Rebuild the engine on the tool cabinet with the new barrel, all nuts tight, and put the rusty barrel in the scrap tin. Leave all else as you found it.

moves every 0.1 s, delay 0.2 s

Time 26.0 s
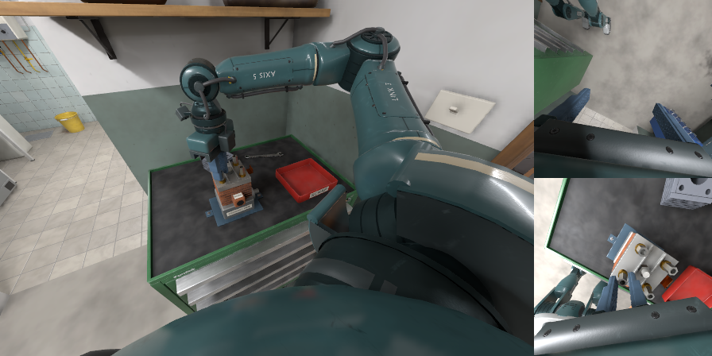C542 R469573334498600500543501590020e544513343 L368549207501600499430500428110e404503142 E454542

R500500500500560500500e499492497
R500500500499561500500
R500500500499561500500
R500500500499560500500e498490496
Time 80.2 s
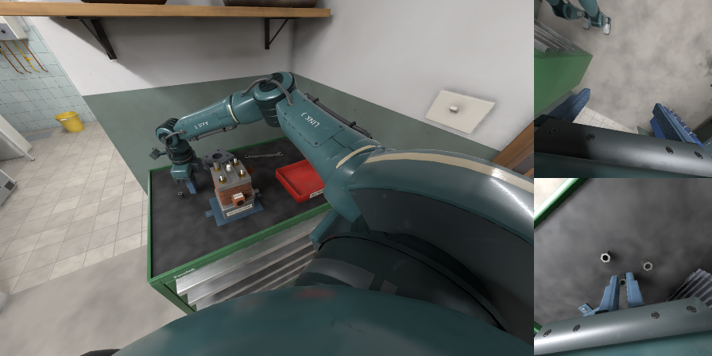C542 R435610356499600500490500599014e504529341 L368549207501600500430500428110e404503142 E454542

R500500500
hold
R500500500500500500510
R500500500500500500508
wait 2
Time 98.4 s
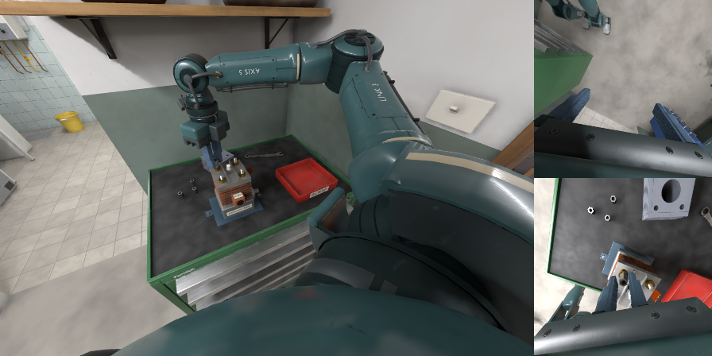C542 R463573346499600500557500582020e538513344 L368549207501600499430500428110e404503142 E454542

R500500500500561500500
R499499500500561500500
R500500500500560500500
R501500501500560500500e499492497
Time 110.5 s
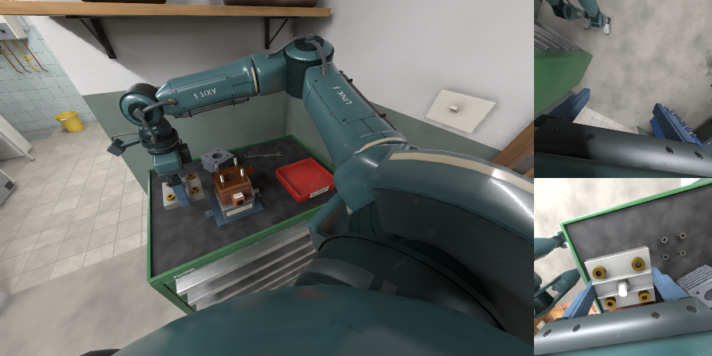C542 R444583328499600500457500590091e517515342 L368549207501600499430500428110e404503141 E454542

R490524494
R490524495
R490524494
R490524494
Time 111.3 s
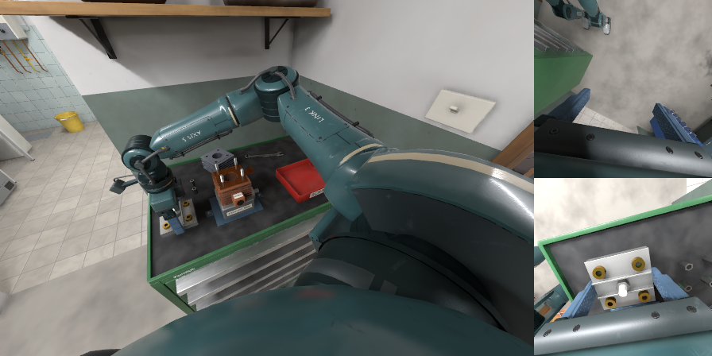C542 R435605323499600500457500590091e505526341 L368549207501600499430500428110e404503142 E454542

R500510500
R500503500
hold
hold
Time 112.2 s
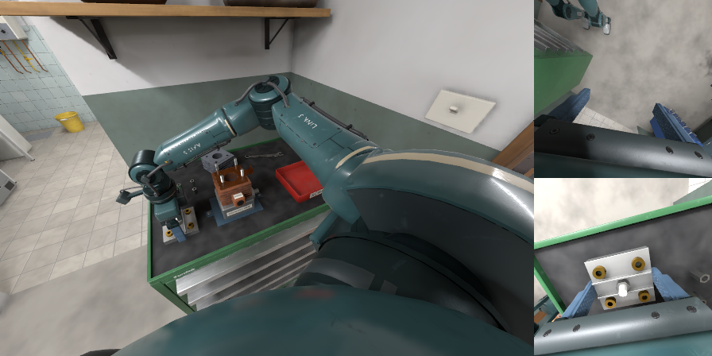C542 R434612323499600500457500590097e502530340 L368549207501600499430500428110e404503142 E454542

hold
hold
R500488500
R500475500
R500468500
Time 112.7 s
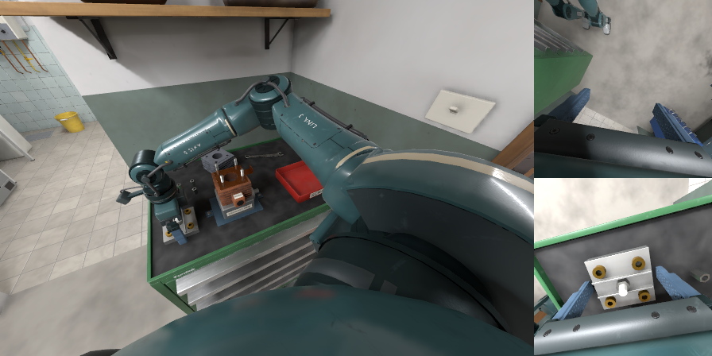C542 R434612323499600500457500590110e502530340 L368549207501600500430500428110e404503142 E454542

R502466501500502500500
R508462505500508500500
R516459508500513500460
R522457511500518500460
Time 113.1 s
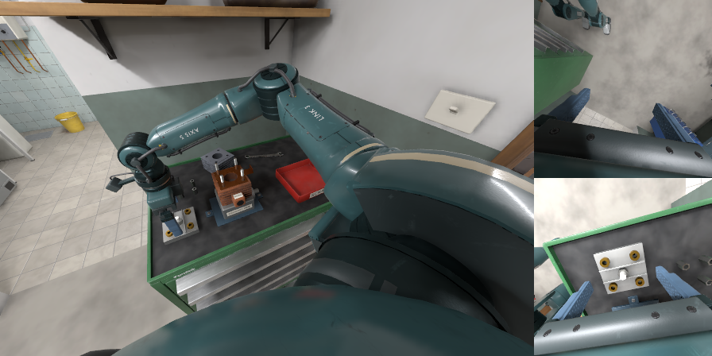C542 R435600323499600500458500591110e505524341 L368549207501600500430500428110e404503142 E454542

R526455513500522500460e532475502
R527455514500524500460
R528458515500524499460
R532467517500527499460
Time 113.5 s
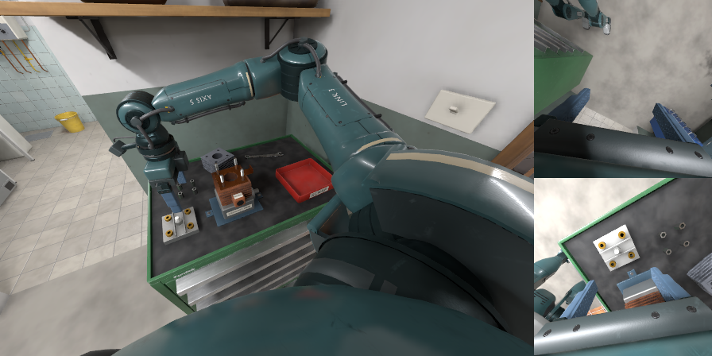C542 R443581327498600500482499598089e516515342 L368549207501600500430500428110e404503142 E454542

R538478519500532500460
R544490523500537500460
R547497525499540500463
R548500525499542499500e547507497
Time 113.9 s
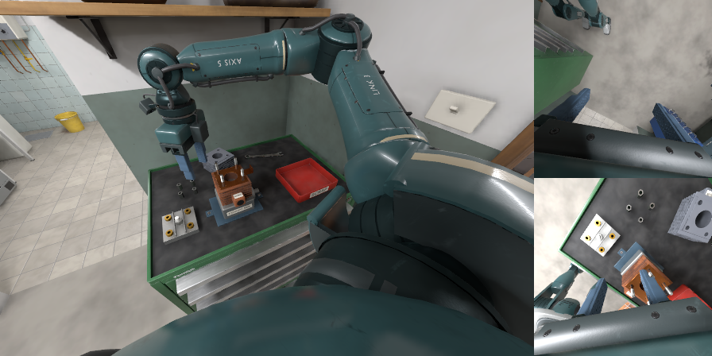C542 R458567334498600501523500597053e533509343 L368549207501600500430500428110e404503142 E454542

R547501524500541499500e545508494
R539503520500534499500
R530507516500526500500
R518513510500516499500
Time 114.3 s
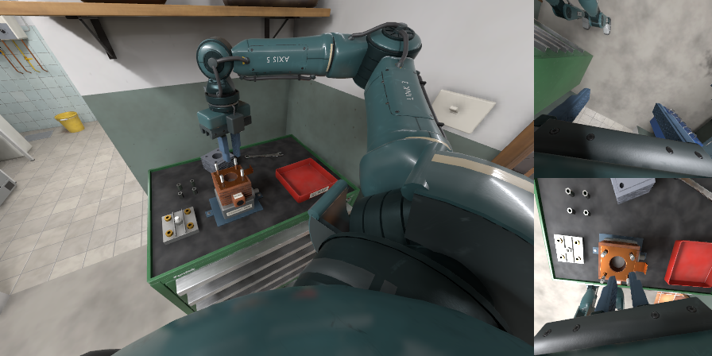C542 R478566345498600500575501566017e553512341 L368549207501600500430500428110e404503142 E454542

R508519504500507499500
R502521502
R501522501500501500500
R500521500
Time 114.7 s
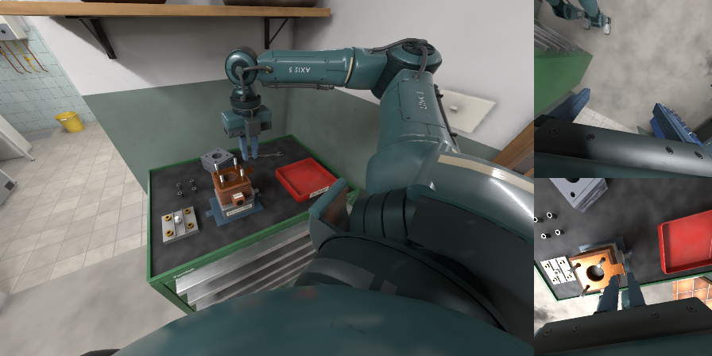C542 R487571350499600500590501544016e561517340 L368549207501600500430500428110e404503142 E454542

R500518500
R500511500
hold
hold
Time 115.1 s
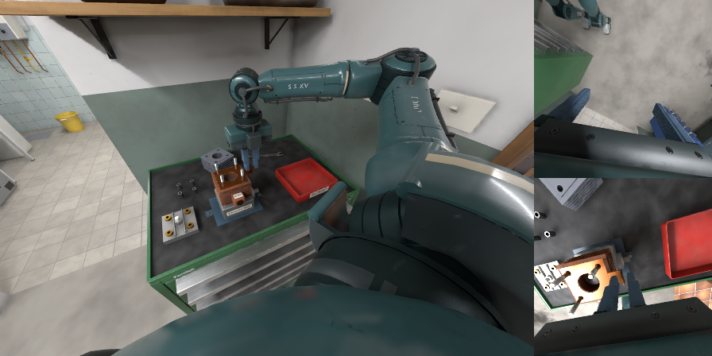C542 R487580350499600500590501543016e562520341 L368549207501600500430500428110e404503142 E454542

hold
hold
R499500500500500500484
hold
hold
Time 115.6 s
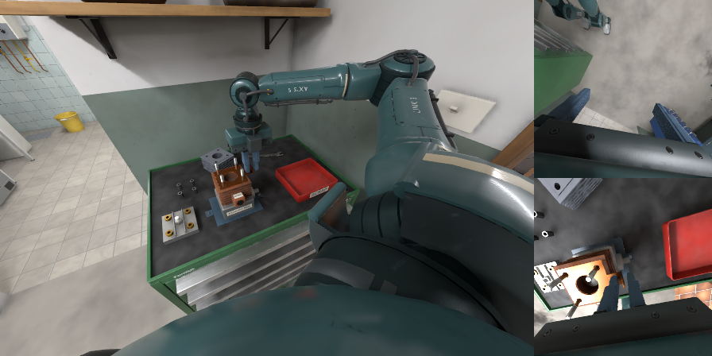C542 R487581350499600500590501543016e562521341 L368549207501600499430500428110e404503142 E454542

hold
hold
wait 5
R500488500
R500476500
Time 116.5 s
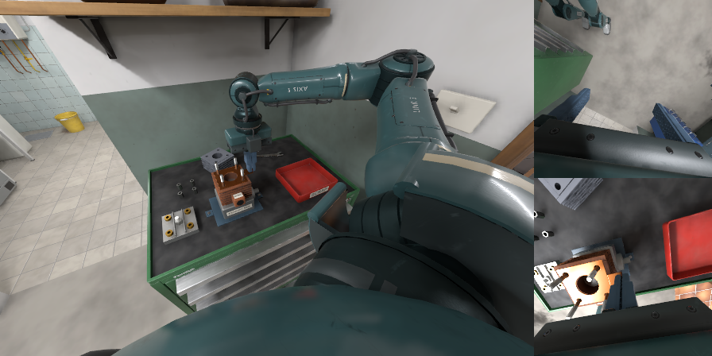C542 R487581350499600500590501543001e561521341 L368549207501600500430500428110e404503142 E454542

R500469501e500488497
R501469502
R503474509500502500500
R507483517500504500500
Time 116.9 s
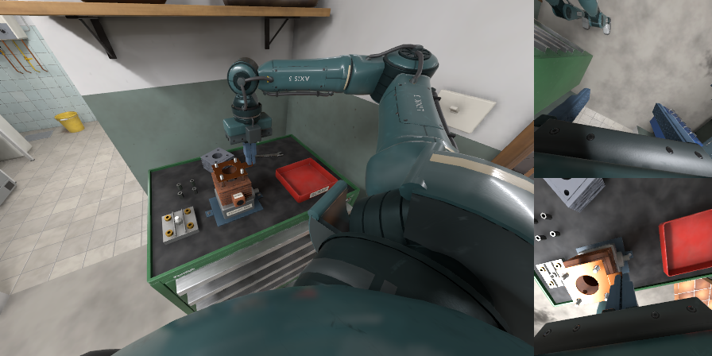C542 R487573350499600500590501543001e562518340 L368549207501600499430500428110e404503142 E454542

R512491529500506500500
R515498539500507500500
R516503542500508500500
R516507540501508500500
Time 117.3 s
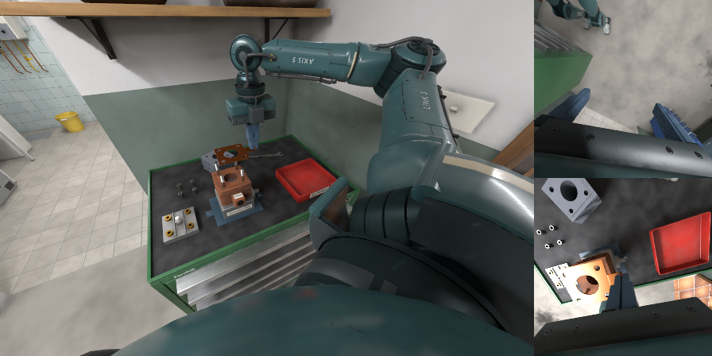C542 R490565357499600500592501539001e563517340 L368549207501600499430500428110e404503142 E454542

R514517534501506500500
R511529527500505500500e500505501
R508539523500504500500e499508502
R507545519501504500500e499517504
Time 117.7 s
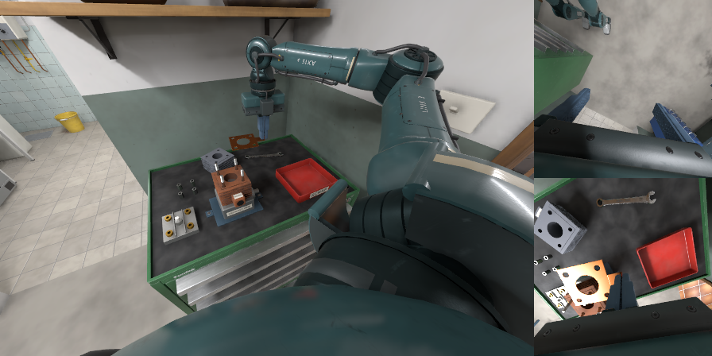C542 R497569374499600500596501528001e564520340 L368549207501600500430500428110e404503142 E454542

R507549517501503500500
R506549516500503501500
R506547515500503501500
R505545513501503500500
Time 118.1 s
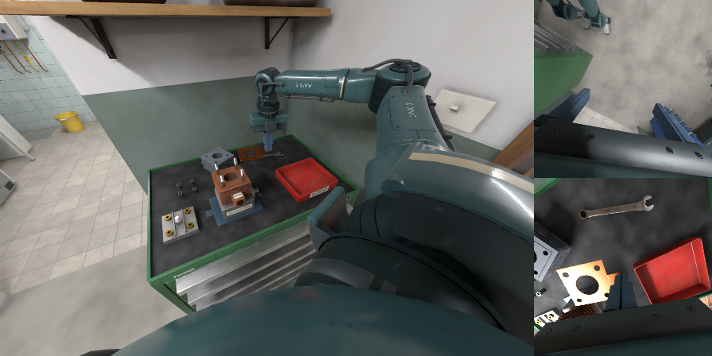C542 R500587383500600501597500523001e563525342 L368549207501600500430500428110e404503142 E454542

R503537509
R501527504
R500517501
R500510500
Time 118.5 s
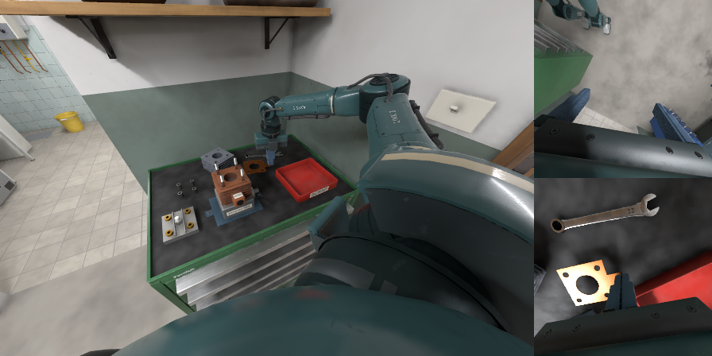C542 R502606389500600501598500519001e559531344 L368549207501600500430500428110e404503141 E454542

R500505500e502507500
Re503504499
hold
R500500500500500500500
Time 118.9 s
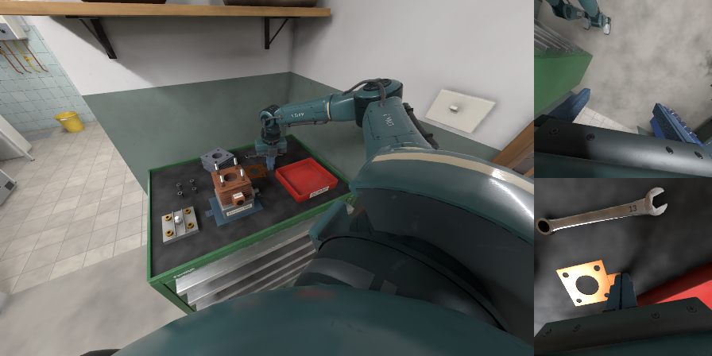C542 R502612389499600501598500519001e558533344 L368549207501600500430500428110e404503142 E454542

R500501500500500500515
hold
hold
hold
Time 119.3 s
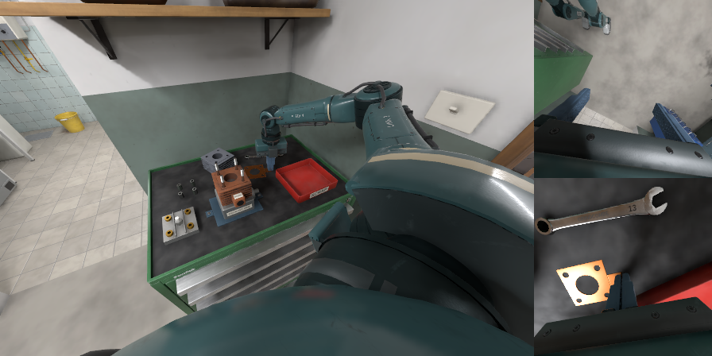C542 R502612389499600501598501519004e558534344 L368549207501600499430500428110e404503142 E454542

hold
hold
R500487500
R499474499
R496464494500499500500
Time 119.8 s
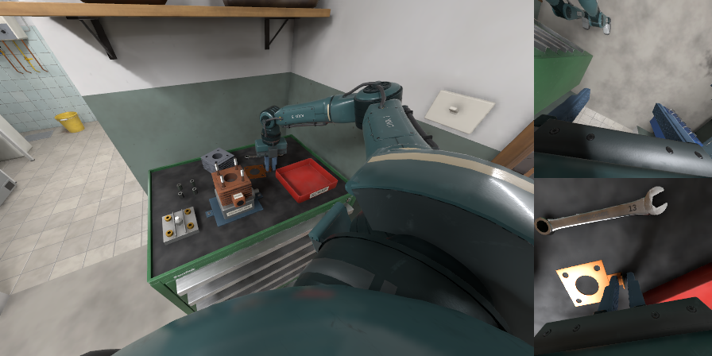C542 R502612389499600501598501519016e558534344 L368549207501600500430500428110e404503142 E454542

R493461488499498500540
R487459479499497500540
R482458472500496500540
R481458469500495500540
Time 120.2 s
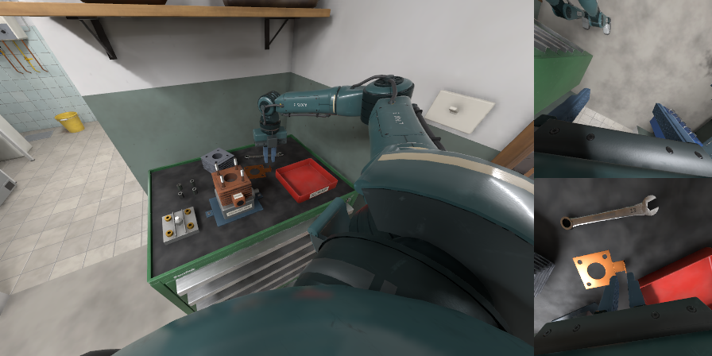C542 R501599386499600501598501520019e561530343 L368549207501600500430500428110e404503142 E454542

R480458468500495500540e496485499
R480459468499495499540e493482499
R479461467499494499540
R477469463499494500540
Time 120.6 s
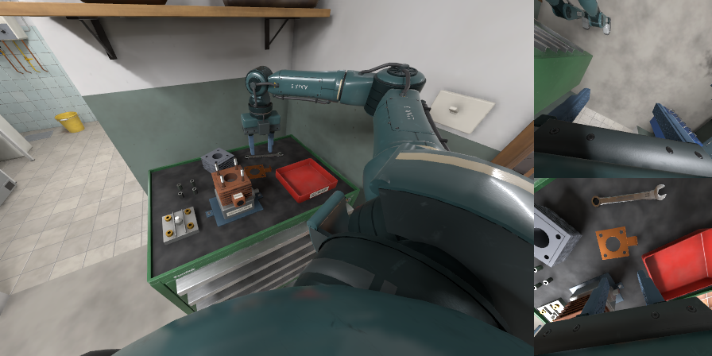C542 R493580374498600501596501527055e562525342 L368549207501600499430500428110e404503142 E454542

R474480459500494500537
R473490457500493500500
R473498458499493500500
R479507467499494500500e483492502
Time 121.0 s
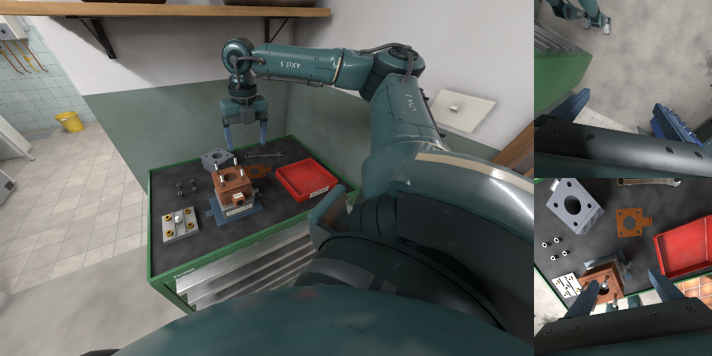C542 R483566358499600501594500535091e556519343 L368549207501600499430500428110e404503142 E454542

R486515477
R492528488500498501500
R497539496
R500538500
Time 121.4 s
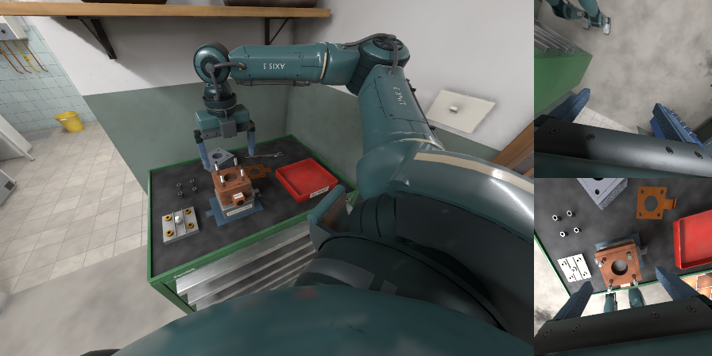C542 R474569343499600501590500543110e549516344 L368549207501600499430500428110e404503142 E454542

R501532500
R500525500
R500520500
R500512500500500500500
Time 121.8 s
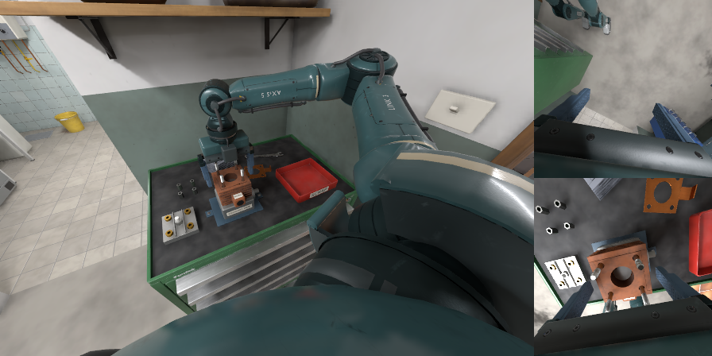C542 R473584342499600501590501544110e548521345 L368549207501600499430500428110e404503141 E454542

hold
hold
hold
hold
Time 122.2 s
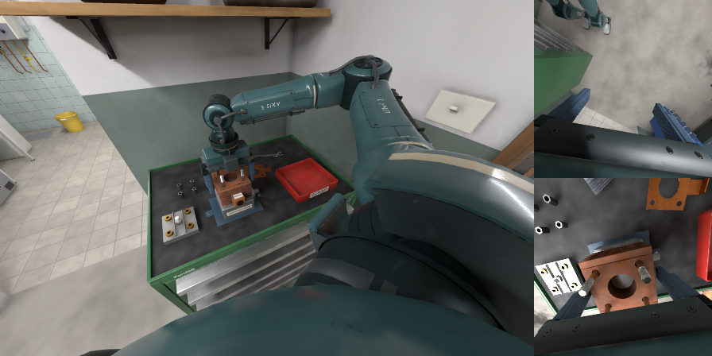C542 R473590342499600501590501544110e547523346 L368549207501600500430500428110e404503142 E454542

R500499500500500500460
R500500501500500500460
R500500501500500500460
R500500500500500500460
R500500500500500500460
R500500500500500500490
